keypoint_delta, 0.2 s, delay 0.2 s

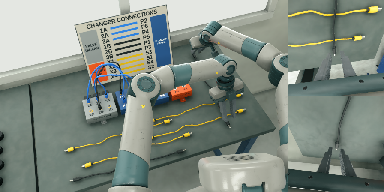R 233 1004 1047, -11 88 47, -97 0 -24, 24. L 326 1002 641, 22 94 -26, 92 -11 38, 28. Base. Camera 1053, -3 80 60, 100 4 0

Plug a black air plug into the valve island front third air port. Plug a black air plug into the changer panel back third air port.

R500533499500498501500498501 L499533502 B500500500
